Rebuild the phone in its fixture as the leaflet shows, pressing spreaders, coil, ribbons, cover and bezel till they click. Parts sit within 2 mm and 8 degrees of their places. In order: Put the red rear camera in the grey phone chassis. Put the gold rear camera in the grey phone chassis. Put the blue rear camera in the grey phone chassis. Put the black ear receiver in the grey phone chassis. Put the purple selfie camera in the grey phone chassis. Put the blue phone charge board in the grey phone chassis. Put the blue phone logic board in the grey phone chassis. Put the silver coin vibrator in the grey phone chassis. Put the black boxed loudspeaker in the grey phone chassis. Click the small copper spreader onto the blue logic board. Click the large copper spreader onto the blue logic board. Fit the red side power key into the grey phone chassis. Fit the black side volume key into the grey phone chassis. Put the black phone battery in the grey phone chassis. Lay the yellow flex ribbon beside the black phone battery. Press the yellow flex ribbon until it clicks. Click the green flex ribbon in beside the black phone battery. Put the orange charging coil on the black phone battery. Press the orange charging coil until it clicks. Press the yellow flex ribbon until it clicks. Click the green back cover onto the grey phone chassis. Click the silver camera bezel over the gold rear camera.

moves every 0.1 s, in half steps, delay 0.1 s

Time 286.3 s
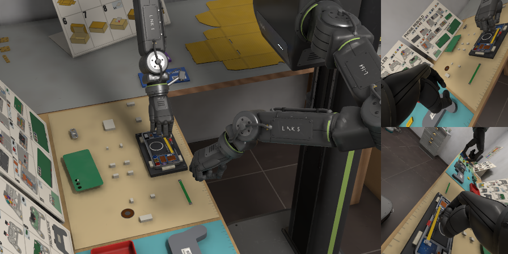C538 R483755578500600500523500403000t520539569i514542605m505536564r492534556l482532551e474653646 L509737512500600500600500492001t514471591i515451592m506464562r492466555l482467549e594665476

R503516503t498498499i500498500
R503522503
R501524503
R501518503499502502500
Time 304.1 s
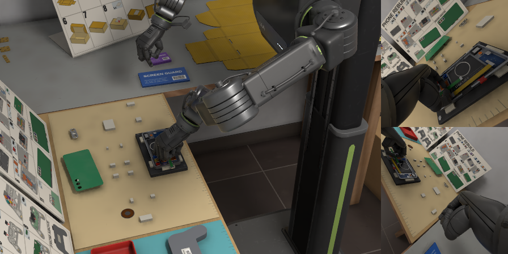C538 R470736642500600500423500437000t518537568i515540604m506536563r491534555l481533550e515664721 L485764563500600500595500532000t515468591i515453592m506464563r491466556l482467550e521679508

Lt500498498i500503498m500500498r500500498l500500499
Lm500500497l500500498
L502494501t500497498r500500497
L502488501m500500498l500500498
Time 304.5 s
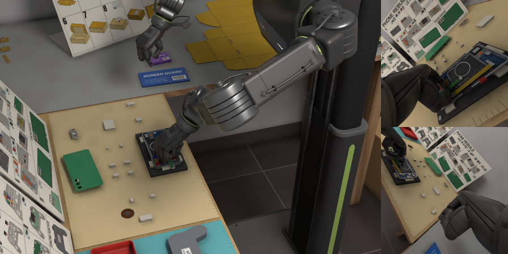C538 R470737642500600500423500437000t518537568i515540604m506536563r491534555l481533550e515664721 L485764563500600500595500532000t515468591i515454592m506464560r491466554l482467548e521679508

L502482501t500497499m500500498r500500498
L503482499i501504498r500499498l500499499
L503486499
hold
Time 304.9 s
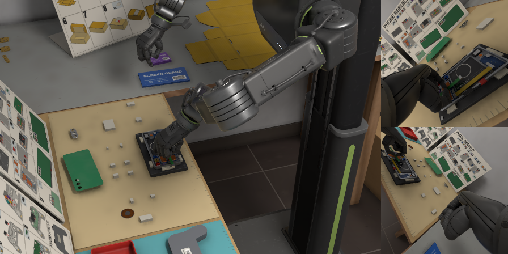C538 R470737642500600500423500437000t518537568i515540604m506536563r491534555l481533550e515664721 L485761563500600500595500532000t515468591i516454592m506464558r492466552l482466547e521678507

hold
Li500502499m500499499
Li500501500l501500499
hold
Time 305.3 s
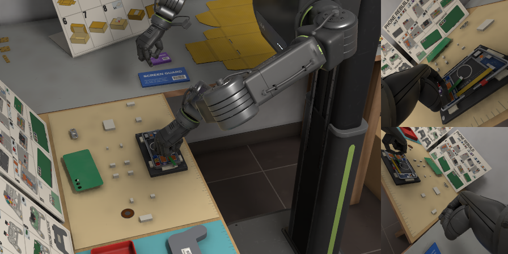C538 R470737642500600500423500437000t518537568i515540604m506536563r491534555l481533550e515664721 L485761563500600500595500532000t515467590i516456591m506463558r492465551l482466547e521677507

hold
L503500499499490502500l500500501
L503502499499482504500t500501500i500498500m500500502r500500502e491506514
L503502499496476505500t500503500i499495500m500501504r500501504l500501503
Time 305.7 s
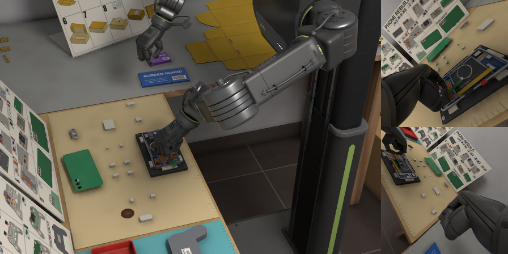C538 R470736642500600500423500437000t518537568i515540604m506536563r491534555l481533550e515664721 L485761563500600500594500535000t515467590i516456591m506463557r492465551l482466546e521678508

L503502499496476505500t500504500i499495500m500500504r500501504l500501503e487508523
L503500499499482504500i499496501
L503500499499490502500m499500502
L503504499
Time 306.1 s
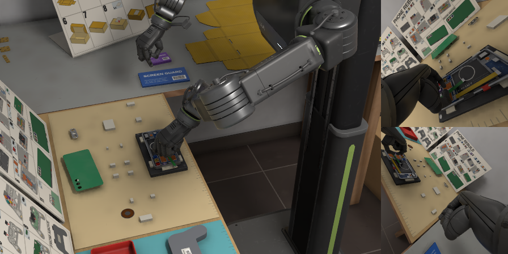C538 R470737642500600500423500437000t518537568i515540604m506536563r491534555l481533550e515664721 L485761563497600498589503546001t515470590i515451592m506463562r492466555l482467549e519679511

L503506499
L503510499
L503510499
L503510499
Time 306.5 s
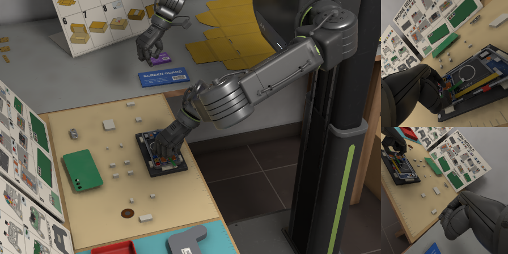C538 R470736642500600500423500437000t518537568i515540604m506536563r491534555l481533550e515664721 L485763563497600498589503546001t515471590i515450592m505464563r492466555l482467550e519680511

L502510501
hold
hold
L501502498
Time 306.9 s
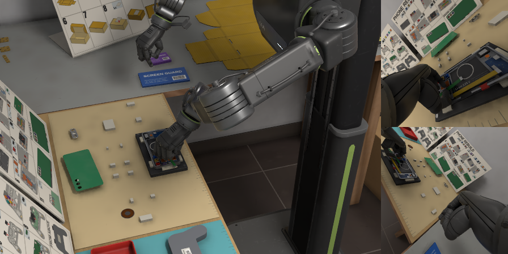C538 R470736642500600500423500437000t518537568i515540604m506536563r491534555l481533550e515664721 L485764563497600498589503546000t514470589i515450592m505464563r492466555l482467550e519681512

Lt500501502
hold
hold
Lt501502502
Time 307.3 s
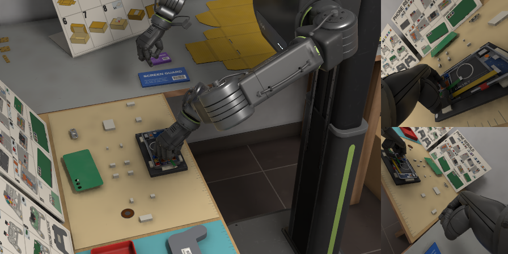C538 R470736642500600500423500437000t518537568i515540604m506536563r491534555l481533550e515664721 L484764563497600498589503546000t514470590i515450592m505464563r492466555l482467550e519681512

L503502497
L504502495t501502503
L504502493t500497502i500505500
Lt500497501i501505500
Lt500497501i501506500
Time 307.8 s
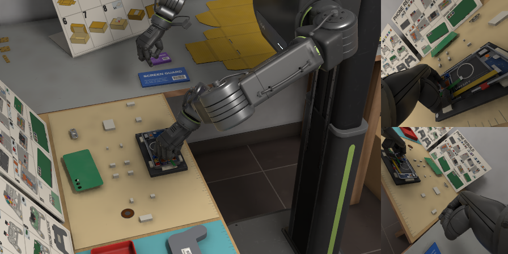C538 R470737642500600500423500437000t518537568i515540604m506536563r491534555l481533550e515664721 L485764563497600498589503546000t515468590i515452592m505464563r492466555l482467550e520681511

Lt500498501i500501500
Li500500499
Lt500497500
Lt500501500i500503499
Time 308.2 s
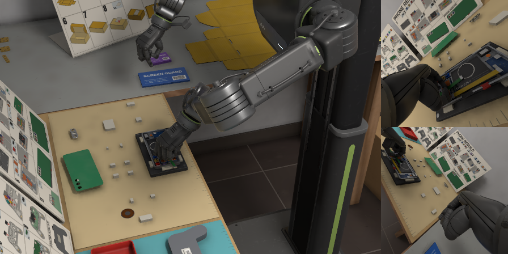C538 R470736642500600500423500437000t518537568i515540604m506536563r491534555l481533550e515664721 L485764563497600498589503546000t515465590i516453592m505464563r492466555l482467550e520681511

Lt500500499i501505498m500500498r500500498l500500499
Lm501500497l500500498
Lr500500497
Lm500500497l501499498
hold
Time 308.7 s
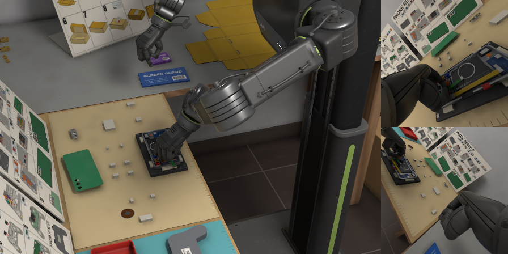C538 R470737642500600500423500437000t518537568i515540604m506536563r491534555l481533550e515664721 L485764562497600498588503546000t515465589i516456591m506464560r492466553l482467548e520681511

hold
L503498499t500500501r500499499
L503492499
L503488499e496486501
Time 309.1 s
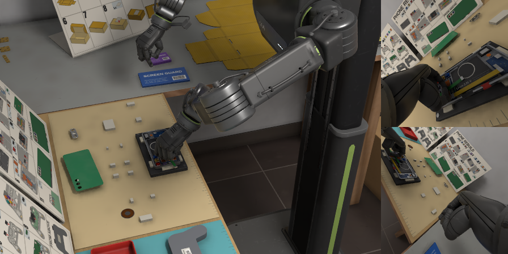C538 R470737642500600500423500437000t518537568i515540604m506536563r491534555l481533550e515664721 L485764562497600498589503546000t515466589i516456591m505464558r492466552l482466547e520681511

L503486499m500500499e496486501
L502484501
L502486501
L502488501
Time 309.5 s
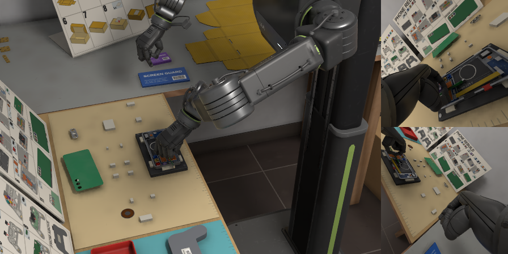C538 R470737642500600500423500437000t518537568i515540604m506536563r491534555l481533550e515664721 L485762563497600498589503546000t515466590i516456591m505464557r492465551l482466547e519679511

Lt500499500i500502499
hold
hold
L503486497500504500500
L504472495501510498500
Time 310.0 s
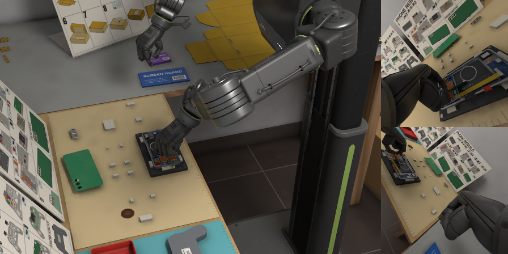C538 R470736642500600500423500437000t518537568i515540604m506536563r491534555l481533550e515664721 L485761563497600498589503546000t515466590i516456591m505464557r492465551l482466547e519678510

L504462493503518497500
L506464494504524495500
L504474493504520495500
hold
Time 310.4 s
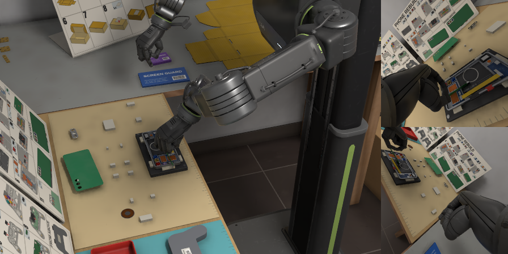C538 R470736642500600500423500437000t518537568i515540604m506536563r491534555l481533550e515664721 L485755562499600499593501537000t515466590i516456591m505464557r492465551l482466547e521673506

L503494499501504498500
hold
hold
hold
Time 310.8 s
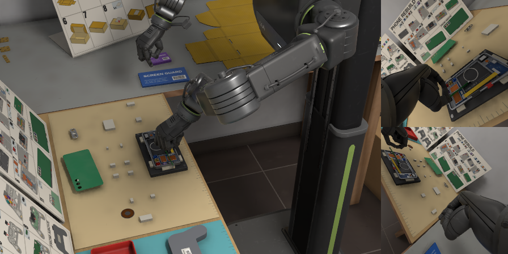C538 R470737642500600500423500437000t518537568i515540604m506536563r491534555l481533550e515664721 L485754562500600500594500534000t515466590i516456591m505464557r492465551l482466547e521672506

Lt500499500i500500501
Lt500506507i498491509m500500501
Lt499522514i496474514m500500502r500500501
Lt497536513i497461510m500500504r500500502l500500501
Lt498533506i499467502m500500504
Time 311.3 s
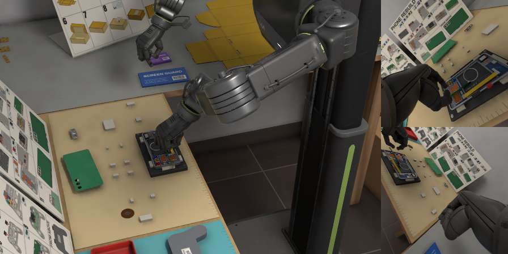C538 R470736642500600500423500437000t518537568i515540604m506536563r491534555l481533550e515664721 L485754562500600500594500534016t514480601i513438605m505464558r492466552l482466547e521672506

Lt500524500m500500503r500500502l500500501
Lt500512498i500493498l500500501
Lr500500502l500500501
Li500499500l500500501
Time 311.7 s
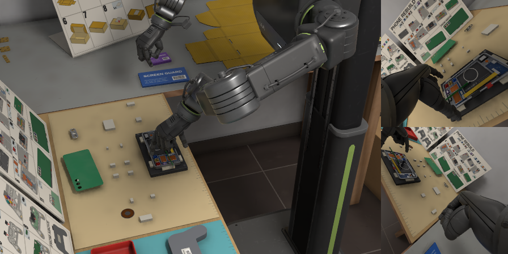C538 R470737642500600500423500437000t518537568i515540604m506536563r491534555l481533550e515664721 L485754562500600500594500534059t513510604i512412604m505464562r492466554l482466548e521672506

Lr500501501
Lt500498501i500502501l500501502
Lt500489501i500512501
Lt500484501i500511501
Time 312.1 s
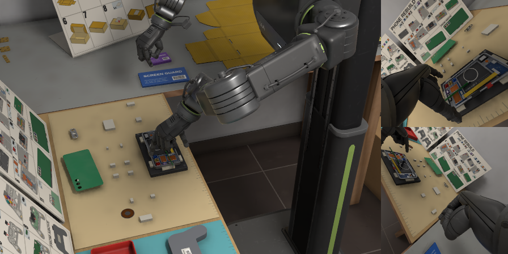C538 R470737642500600500423500437000t518537568i515540604m506536563r491534555l481533550e515664721 L485754562500600500594500534058t512509604i512413604m505464562r492466556l482467550e521672506

Lt500487500i500511500
Lt500489500i500510500
Lt500488500i500513500
Lt500486500i500513500
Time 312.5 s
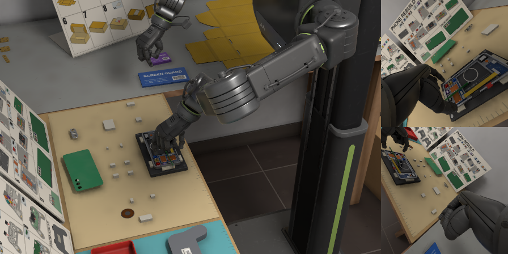C538 R470737642500600500423500437000t518537568i515540604m506536563r491534555l481533550e515664721 L485754562500600500594500534032t512492604i512429605m505464562r492467556l482467550e521672506

Li500512500
Lt500492500i500512500
Lt500491500i500511500
Lt500492500i500505500
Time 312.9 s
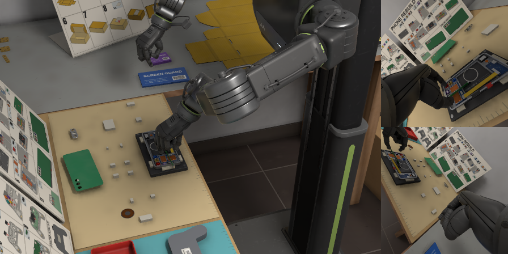C538 R470737642500600500423500437000t518537568i515540604m506536563r491534555l481533550e515664721 L485754562500600500594500534012t512479605i512444605m505464562r492467556l482467550e521672506

Lt500496500i500504500
Li500502500
Lt500495498i501508498m500500499r500500499l501500499
Lt500499500i500501500m500500501r500499500
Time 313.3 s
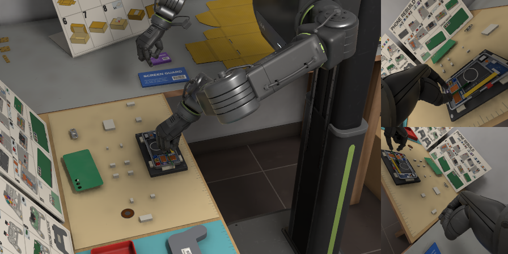C538 R470737642500600500423500437000t518537568i515540604m506536563r491534555l481533550e515664721 L485754562500600500594500534003t512473605i513450605m505464562r492467555l482467550e521672506

L503502499m500500501
L503506499t500501501
L503510499e496502505
L503512499i500499500
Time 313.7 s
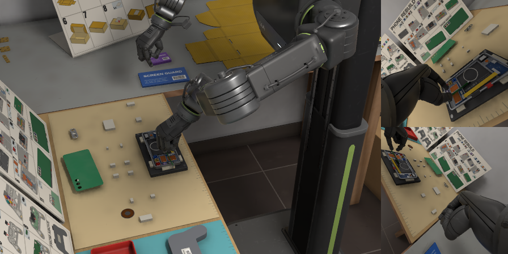C538 R470737642500600500423500437000t518537568i515540604m506536563r491534555l481533550e515664721 L485755562500600500594500534002t512472605i513451605m505464563r492466555l483467550e521673506

L503510499
Lr500501500
hold
hold
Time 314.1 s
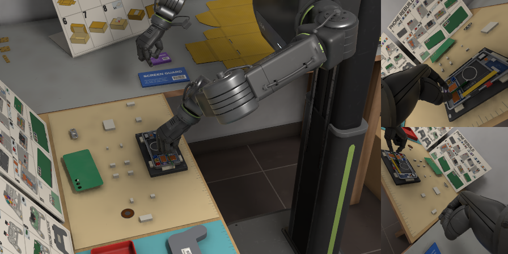C538 R470737642500600500423500437000t518537568i515540604m506536563r491534555l481533550e515664721 L485757562500600500594500534002t512472605i513450605m505464563r492466555l483467550e521673506

L503500499l500500501
L502506501500492500500
L501512504500486500500
L501516504500486500500
L501516504
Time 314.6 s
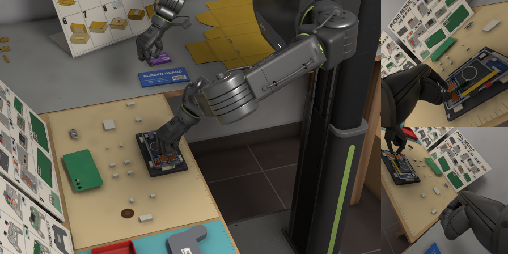C538 R470736642500600500423500437000t518537568i515540604m506536563r491534555l481533550e515664721 L485758562501600500592499538002t512472605i513450605m505464563r492467556l482467550e520675508

L502514501
L502512501
hold
hold
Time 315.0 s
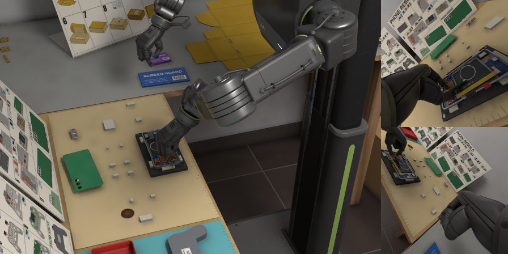C538 R470736642500600500423500437000t518537568i515540604m506536563r491534555l481533550e515664721 L485760563501600500591500541002t512472605i513450605m505464563r492467556l482467550e520677509

L503502499
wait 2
L501502498502500494500
L499502497503500490500t500496500i500502500
L499502497503500490500t500494500i500505500
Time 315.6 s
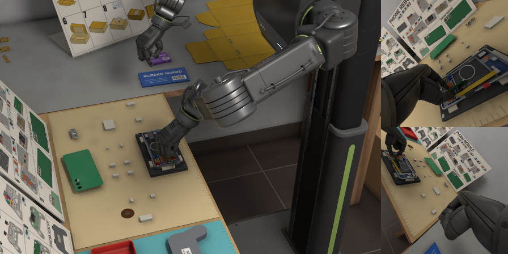C538 R470736642500600500423500437000t518537568i515540604m506536563r491534555l481533550e515664721 L485760563502600500591498541002t512471605i513450605m505464563r492467556l482467550e520677509

hold
Lt500494500i501505500
L504502499t500497499m500500499
Lt501494498i501506498m500500498r500499498l500500498
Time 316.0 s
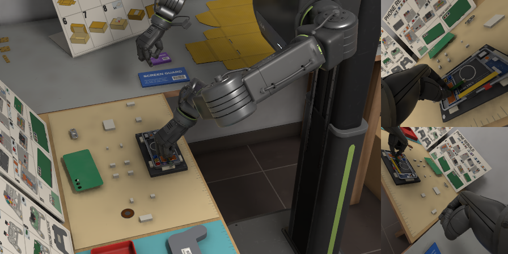C538 R470737642500600500423500437000t518537568i515540604m506536563r491534555l481533550e515664721 L484760562505600501591495541000t512466605i514454606m505464563r492467556l482467550e520676508

Lm500500497r500500497
L504498499t500493498i501508497m500500497l500500498
L504492499m500500497r500500498l500500498
L504486499l500500498e498486499
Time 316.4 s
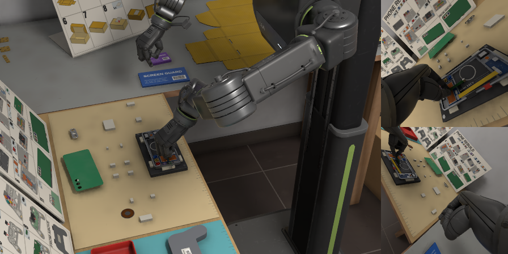C538 R470737642500600500423500437000t518537568i515540604m506536563r491534555l481533550e515664721 L485760563505600501591495541000t512464604i514455606m505464559r492467553l482467548e520676508

L503482499t501494498m500500498r500499498
L503486499
hold
Ll500499499
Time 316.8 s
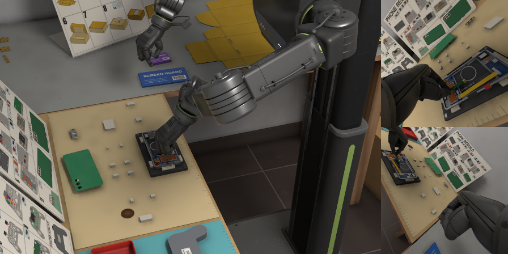C538 R470736642500600500423500437000t518537568i515540604m506536563r491534555l481533550e515664721 L485758563505600501591495541000t512464605i514455606m505464557r492466551l482467546e520674508

hold
L503498499
hold
L502498501499500504500
L502498507497500510500
L501498517497502516500
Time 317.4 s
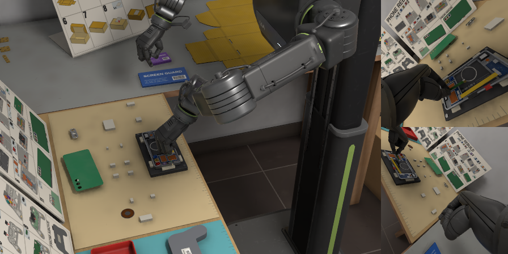C538 R470736642500600500423500437000t518537568i515540604m506536563r491534555l481533550e515664721 L485758563503600501591497541000t512464605i514455606m505464557r492466551l482466546e520674508

L500498525495502522500e482510530
L501500532495502528500e465486552
L502500532493502529500e444454592
L502500532492504531500e433426626
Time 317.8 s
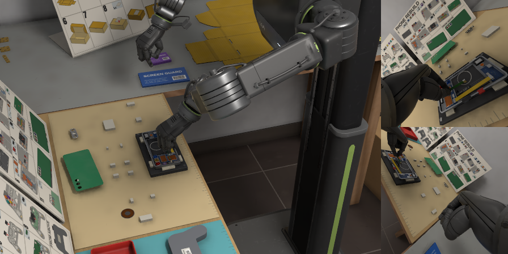C538 R470736642500600500423500437000t518537568i515540604m506536563r491534555l481533550e515664721 L484758568490599498591510539000t512464605i514455606m505464557r492466551l482466546e515673516

L499498531492504531500e436416658
L497496522494502525500e457432646
L496496511e476454597
L499496504498500508500
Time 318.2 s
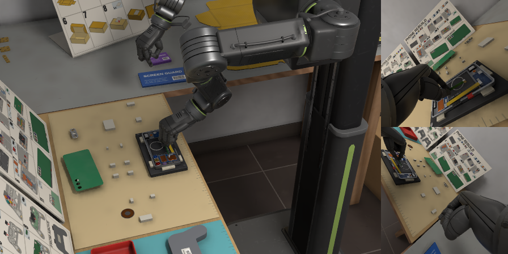C538 R470737642500600500423500437000t518537568i515540604m506536563r491534555l481533550e515664721 L483758572475597495589525537000t512464605i514455606m505464557r492466551l482466546e506662538

hold
hold
hold
hold
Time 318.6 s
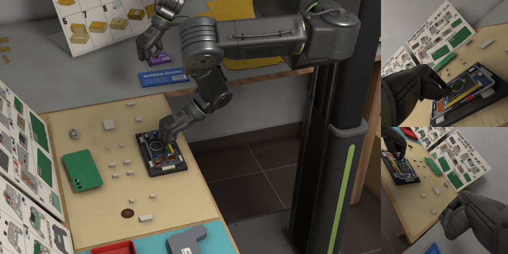C538 R470736642500600500423500437000t518537568i515540604m506536563r491534555l481533550e515664721 L482757572474596494589526537000t512464605i514455606m505464557r492466551l482466546e506661540

L502500507501498496500
L500502513502498494500e500510492
L497504522502498492500e501516490
L496506526503498490500e502520488
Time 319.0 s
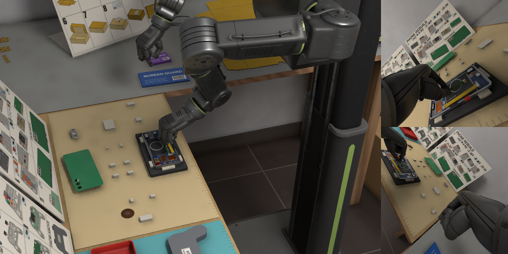C538 R470737642500600500423500437000t518537568i515540604m506536563r491534555l481533550e515664721 L482758574476597495589524538000t512464605i514455606m505464557r492466551l482466546e506662540

L497508524e502522488
L500508515504498495500e502522492
L500506506e502518492
hold
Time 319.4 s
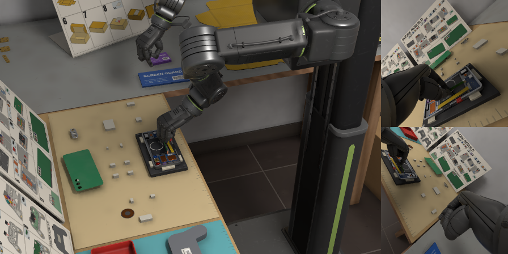C538 R470736642500600500423500437000t518537568i515540604m506536563r491534555l481533550e515664721 L482759577480598496590520539000t512464605i514455606m505464557r492466551l482466546e506665538

hold
hold
hold
L503502497e501506496
L503504497498500499500e502514492
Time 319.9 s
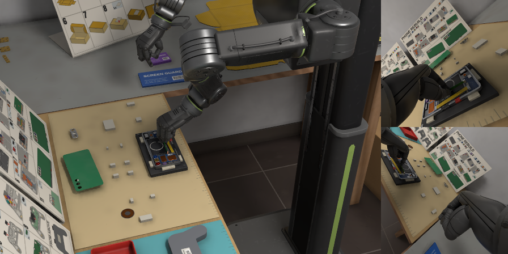C538 R470737642500600500423500437000t518537568i515540604m506536563r491534555l481533550e515664721 L482760577480598496590520540000t512464605i514455606m505464557r492466551l482466546e506666538

L503504497e502514492
hold
hold
hold
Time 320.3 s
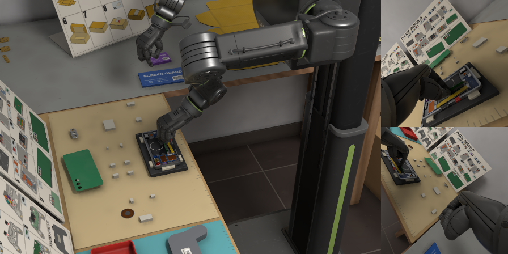C538 R470736642500600500423500437000t518537568i515540604m506536563r491534555l481533550e515664721 L482760577481598495590520539000t512464605i514455606m505464557r492466551l482466546e507668537

Lt502495499i501506499
Lt500498500i500502500
L503498499t500501500i500499500
Lt500502500
Lt500503499i500498499
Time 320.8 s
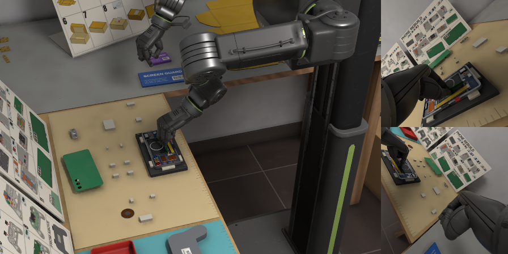C538 R470736642500600500423500437000t518537568i515540604m506536563r491534555l481533550e515664721 L482760577481598495590520539000t512465605i514454606m505464557r492466551l482466546e507668537

Lt500502500i499496500
Lt500502500i499496500
Li499495499
hold
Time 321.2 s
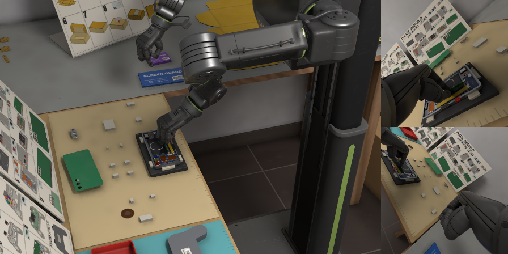C538 R470737642500600500423500437000t518537568i515540604m506536563r491534555l481533550e515664721 L482760577481598496590520539000t512467605i514454606m505464557r492466551l482466546e507668537

Li500498499
hold
Lt500502500i500501501
L503498499
